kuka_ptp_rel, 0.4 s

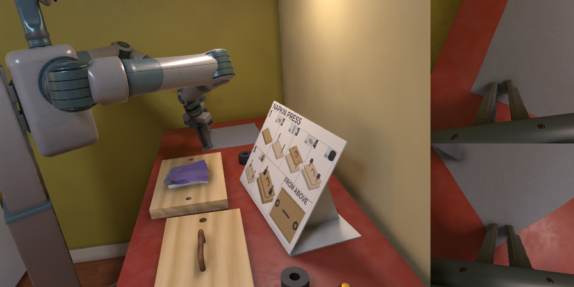R joints 86 1 -113 88 -110 62 -103, 607 113 16, 25 9 -96, 32 -95 0, 20. L joints 93 38 -124 91 74 -48 62, 708 279 16, 30 0 -96, -2 -100 0, 20. Torso joints 748. Base. Camera -61 -1123 565, 46 81 -36, 83 -54 -14

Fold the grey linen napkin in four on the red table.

R: PTP_REL {A1 0.09, A2 0.14, A3 -0.49, A4 6.14, A5 -2.88, A6 1.75, A7 6.42}
L: PTP_REL {A1 0.26, A2 3.05, A3 -0.21, A4 7.42, A5 -5.33, A6 -1.76, A7 5.85}
